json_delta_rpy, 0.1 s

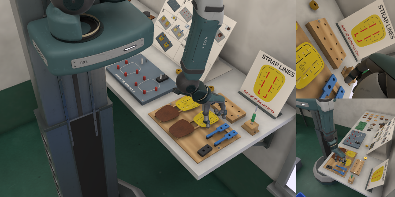R 214 425 898, 33 3 -94, -8 100 0, 42, tips 15 8 124, 15 86 125, 6 44 74. Base. Camera 846 -268 1823, -63 39 -67, 52 85 2

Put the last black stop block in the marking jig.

{"arm": {"grip": 0.45}, "base": {"forward": 20.6, "left": 0.0, "turn_left": -0.1}}
